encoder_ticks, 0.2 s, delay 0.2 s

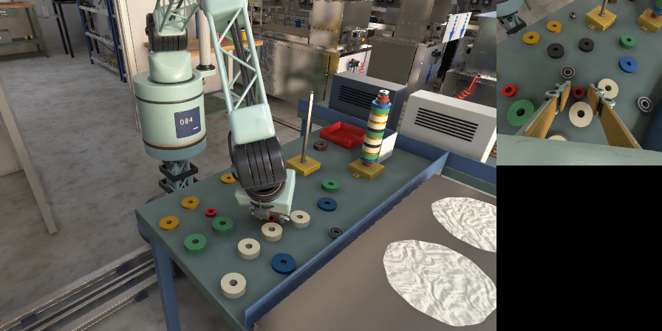R joints 20 62 81 22 68 23, 783 -148 30, -32 48 -82, 83 55 0, 47. Torso joints 162. Camera 1252 -669 609, -63 58 -52, 67 74 2
2274,2755,2966,2294,2825,2309,47,162

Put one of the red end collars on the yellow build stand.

2273,2753,2969,2294,2819,2308,22,162
